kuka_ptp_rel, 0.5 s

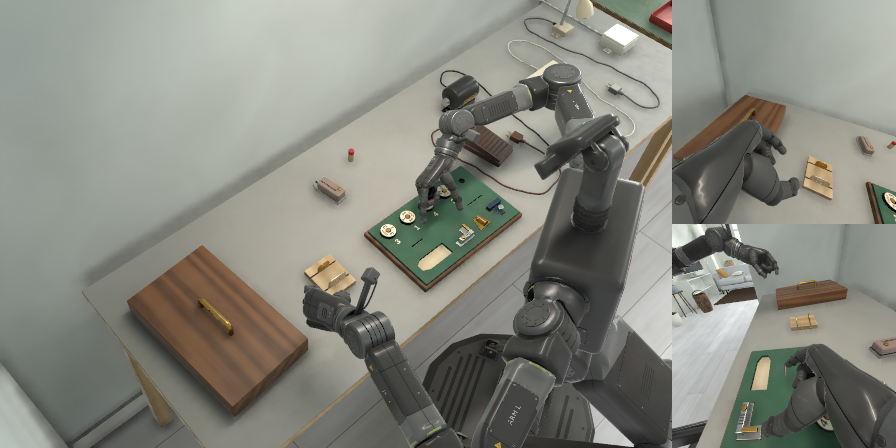R joints 77 69 -78 120 123 -49 0, 347 -126 82, -52 45 -72, 66 75 -1, 59, tips 15 -4 125, 15 98 125, 7 43 74, -10 40 66, -22 39 59. L joints 60 85 -44 123 85 -43 67, 479 261 184, 15 -69 -71, -98 -21 0, 24, tips 16 -20 124, 15 -74 125, 6 -43 74, -10 -40 66, -22 -39 60. Torso joints 190. Base. Camera 191 958 1406, 23 -56 -80, -91 -41 3

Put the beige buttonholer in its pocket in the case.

R: PTP_REL {A1 3.21, A2 -2.33, A3 -1.33, A4 -5.54, A5 -16.01, A6 8.82, A7 21.41}
R: GRIP(68.1)
R: SET_index({index_x 0.0, index_y 1.6, index_z -0.9})
